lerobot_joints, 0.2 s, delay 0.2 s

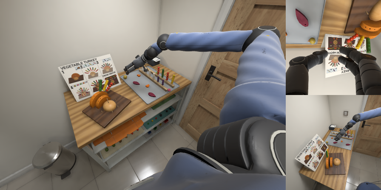R joints 110 70 -114 113 -37 -1 26, 835 -344 209, 57 44 -69, -39 89 24, 30, tips 0 -27 177, 15 25 178, -15 25 178. Torso joints 704. Base. Camera 126 -51 664, 62 -37 -69, -51 -86 0
{"j1.pos": 110.4, "j2.pos": 69.6, "j3.pos": -114.2, "j4.pos": 113.4, "j5.pos": -36.8, "j6.pos": -0.9, "j7.pos": 25.9, "grip.pos": 20, "thumb_x.pos": 0.0, "thumb_y.pos": -27.0, "thumb_z.pos": 176.8, "index_x.pos": 15.2, "index_y.pos": 25.5, "index_z.pos": 178.1, "middle_x.pos": -15.2, "middle_y.pos": 25.2, "middle_z.pos": 178.2, "t1.pos": 703.9, "forward.pos": 0.0, "left.pos": 0.0, "turn_left.pos": 0.0}

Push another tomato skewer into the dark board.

{"j1.pos": 111.0, "j2.pos": 75.1, "j3.pos": -114.4, "j4.pos": 109.3, "j5.pos": -38.7, "j6.pos": 1.9, "j7.pos": 17.4, "grip.pos": 20, "thumb_x.pos": 0.0, "thumb_y.pos": -26.6, "thumb_z.pos": 176.8, "index_x.pos": 15.2, "index_y.pos": 25.6, "index_z.pos": 178.1, "middle_x.pos": -15.2, "middle_y.pos": 25.4, "middle_z.pos": 178.1, "t1.pos": 706.0, "forward.pos": 0.0, "left.pos": 0.0, "turn_left.pos": 0.0}
